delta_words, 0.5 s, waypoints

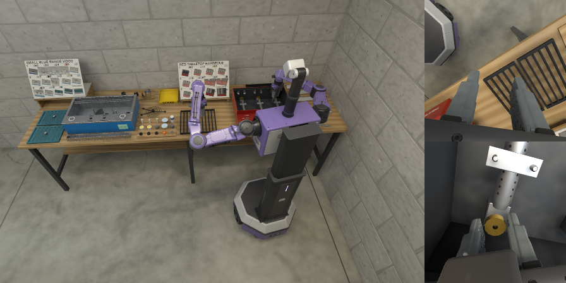R 526 1349 1684, 0 100 0, -88 0 -47, 31. L -88 1130 1232, 0 100 1, -77 0 64, 40. Base. Camera 1445, 0 76 66, 100 0 0

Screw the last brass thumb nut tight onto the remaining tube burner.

R down 1 close 11 L right 0 tipaway 0
